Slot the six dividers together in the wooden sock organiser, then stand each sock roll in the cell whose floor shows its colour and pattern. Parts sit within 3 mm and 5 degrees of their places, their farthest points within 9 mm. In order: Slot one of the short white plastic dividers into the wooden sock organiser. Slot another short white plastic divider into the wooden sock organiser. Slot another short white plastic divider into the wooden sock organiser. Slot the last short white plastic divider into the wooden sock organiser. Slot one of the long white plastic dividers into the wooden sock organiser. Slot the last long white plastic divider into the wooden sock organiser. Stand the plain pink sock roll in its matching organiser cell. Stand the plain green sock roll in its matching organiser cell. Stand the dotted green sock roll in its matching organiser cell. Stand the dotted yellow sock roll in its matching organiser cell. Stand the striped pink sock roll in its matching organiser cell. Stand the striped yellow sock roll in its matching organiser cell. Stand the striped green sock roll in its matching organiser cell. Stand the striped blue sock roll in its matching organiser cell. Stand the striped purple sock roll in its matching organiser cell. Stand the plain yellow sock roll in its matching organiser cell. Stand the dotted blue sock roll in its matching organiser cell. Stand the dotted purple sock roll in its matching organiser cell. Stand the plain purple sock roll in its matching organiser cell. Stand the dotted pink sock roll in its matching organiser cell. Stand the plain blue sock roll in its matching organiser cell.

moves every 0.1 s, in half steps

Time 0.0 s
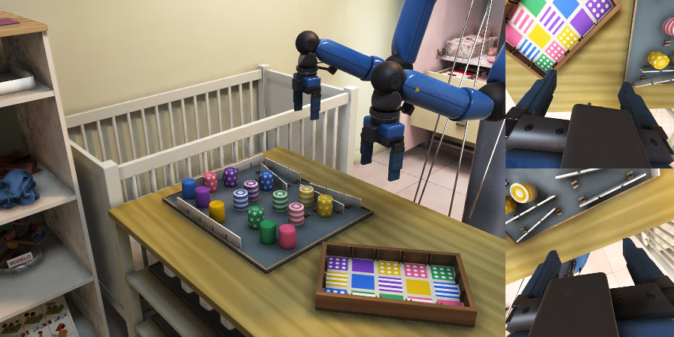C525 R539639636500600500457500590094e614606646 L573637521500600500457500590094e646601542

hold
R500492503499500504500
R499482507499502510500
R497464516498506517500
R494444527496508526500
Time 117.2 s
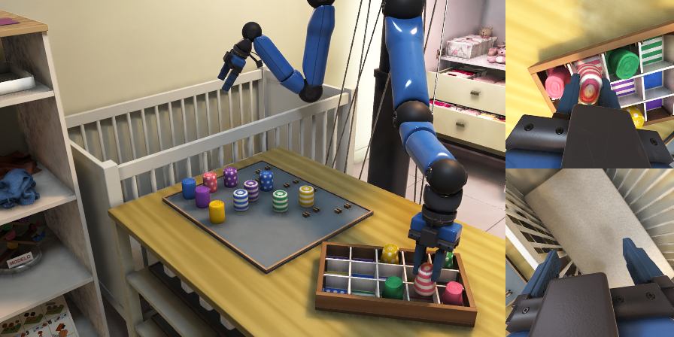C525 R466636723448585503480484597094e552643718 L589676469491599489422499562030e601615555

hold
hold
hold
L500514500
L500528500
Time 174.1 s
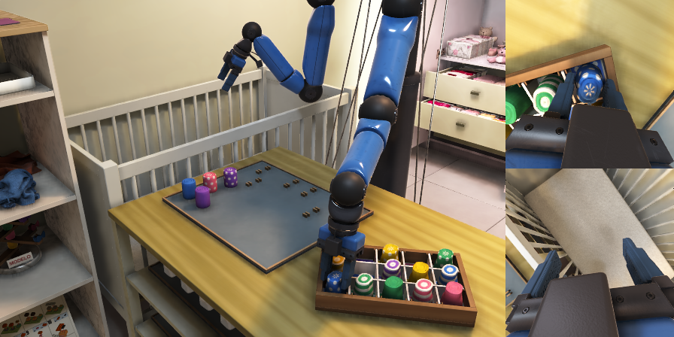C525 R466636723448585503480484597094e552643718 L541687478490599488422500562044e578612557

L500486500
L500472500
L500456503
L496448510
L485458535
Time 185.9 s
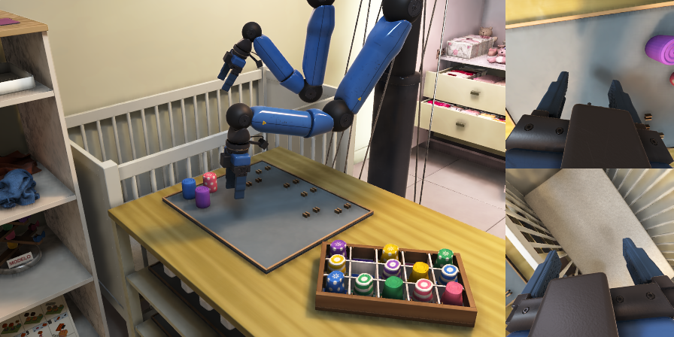C525 R466636723448585503480484597094e552643718 L479675570490599496464500593062e559628601

L423498568499518504500
L423500568499520504500
L422502567499518504500
L427508564500512503500
L438516555500508503500
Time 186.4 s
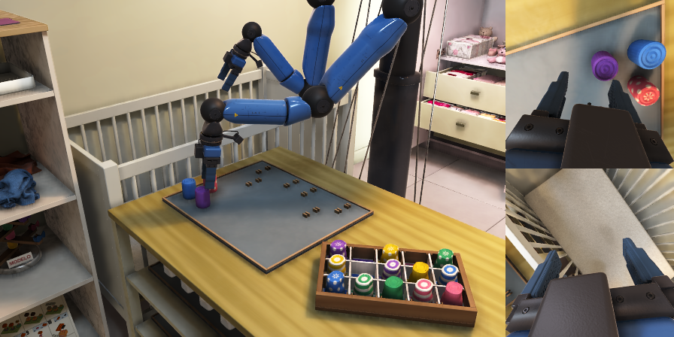C525 R465636723448585503480484597094e552643718 L457676589487599496478501598062e545619607

L458520535
L480518517
L495510506501500501500
hold
L501500499
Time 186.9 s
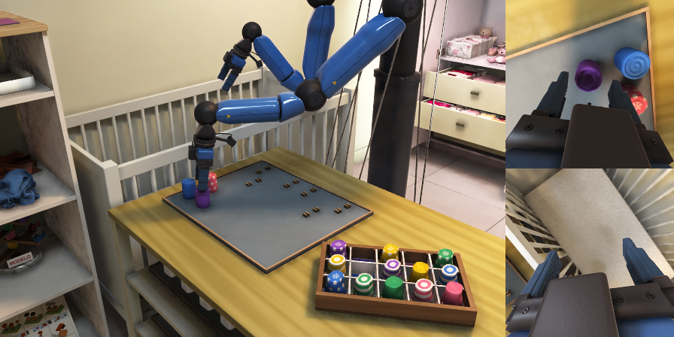C525 R466636723448585503480484597094e552643718 L453679593486599497480500598062e540614609

hold
L500504500
L500520500
L501534499
L501536499
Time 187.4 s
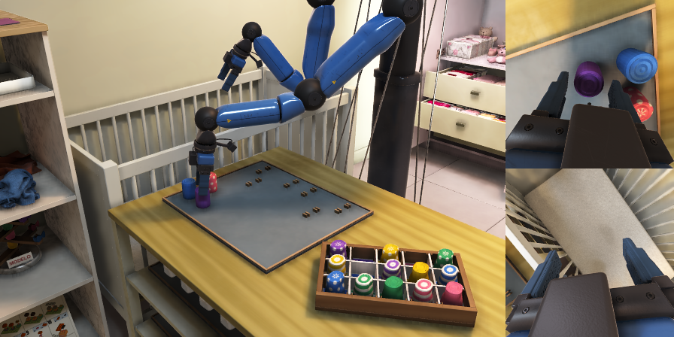C525 R466636723448585503480484597094e552643718 L453685592486599497480500598062e539613608

L501532499500500500469
L500520500
hold
L500500500
hold
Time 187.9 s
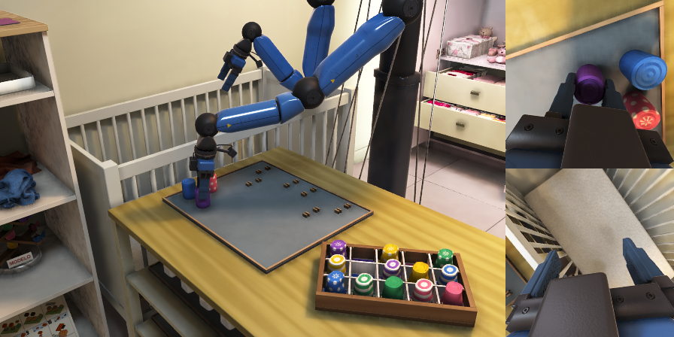C525 R465636723448585503480484597094e552643718 L453688592486599497480500598034e538612608

hold
hold
hold
hold
L500486500
L503466500
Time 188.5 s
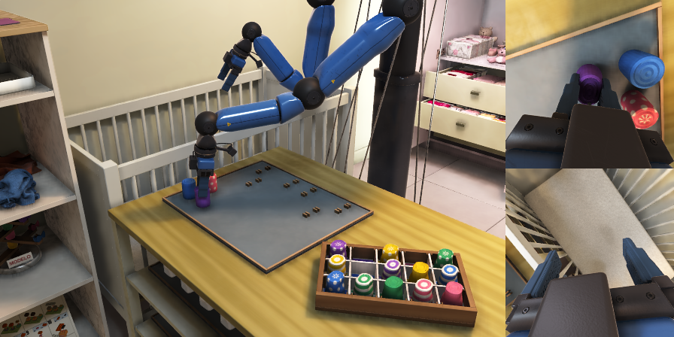C525 R465636723448585503480484597094e552643718 L453686592486599497480500598031e539612608

L511442494
L523422483
L545426465
L567442449
L580464440
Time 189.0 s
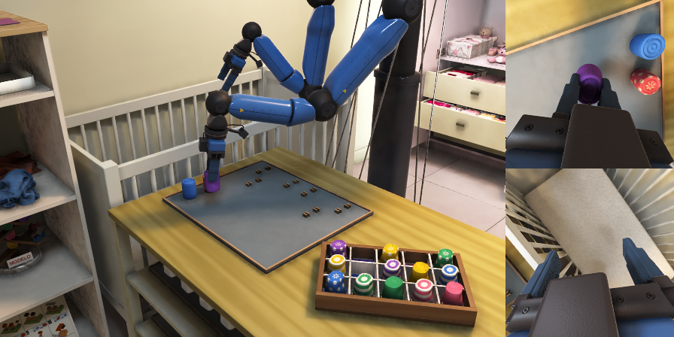C525 R465636723448585503480484597094e552643718 L465669583485599497480500598031e548621606

L584482436
L587494433
L588498431
L587500433
L585500434
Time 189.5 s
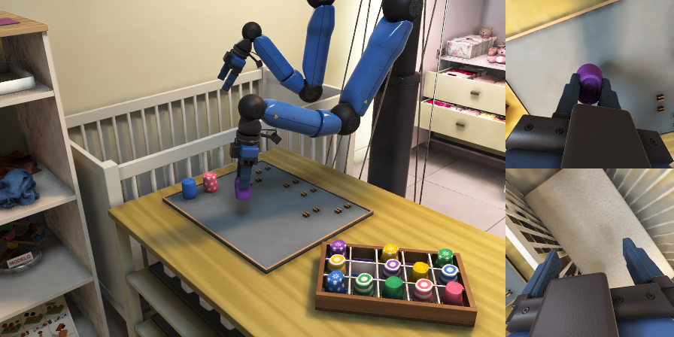C525 R465636723448585503480484597094e552643718 L487667567485599497480500598031e565631601

L588500434
L588500434
L587502433
L587500433
L585500434
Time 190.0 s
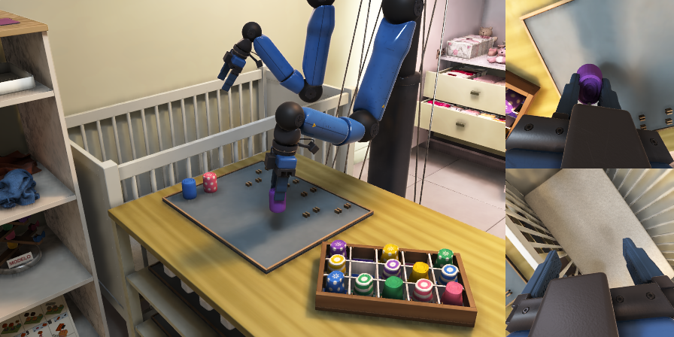C525 R466636723448585503480484597094e552643718 L513667546485599497480499598031e578636597

L585500434
L585500434
L587500436
L587500436
L587500433
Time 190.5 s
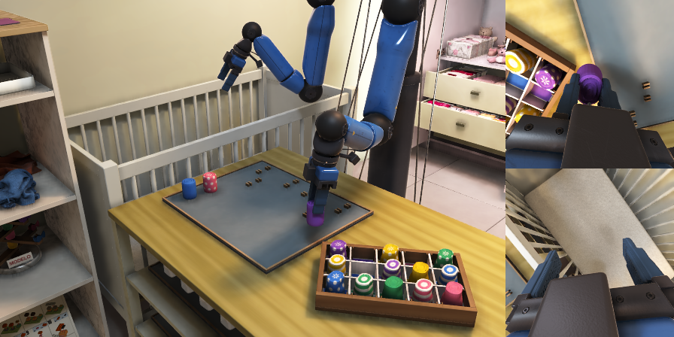C525 R466636723448585503480484597094e552643718 L538667527485599498480499598031e587637592

L587498433
L585500434
L584500436
L579504439
L560520454
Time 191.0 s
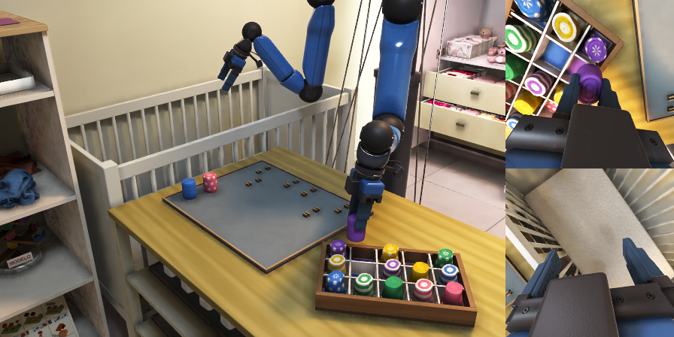C525 R466636723448585503480484597094e552643718 L560668510485599498480499598031e593635584

L537534471
L516538488
L504532498
L500518503
L499504501
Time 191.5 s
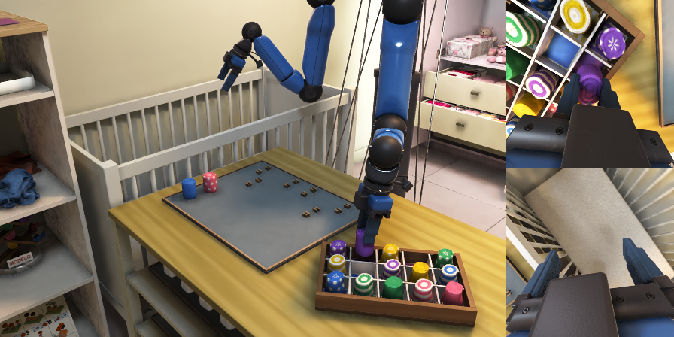C525 R465636723448585503480484597094e552643718 L564676507486599497480500598031e595635584

hold
hold
L500514500
L500528500
L500538500
